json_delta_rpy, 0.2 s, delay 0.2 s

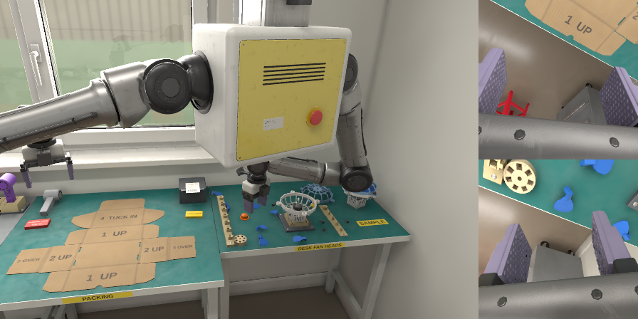R 226 -135 907, 1 -1 -100, 27 -96 1, 62. L 360 479 1099, 0 0 -100, 0 -100 0, 94. Base. Camera -605 426 1540, 79 -46 -41, -49 -87 3

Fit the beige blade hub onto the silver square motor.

{"right": {"position": {"x": 0.5, "y": 18.8, "z": -29.7}, "rotation": {"roll": 0.2, "pitch": 0.3, "yaw": 18.3}}}
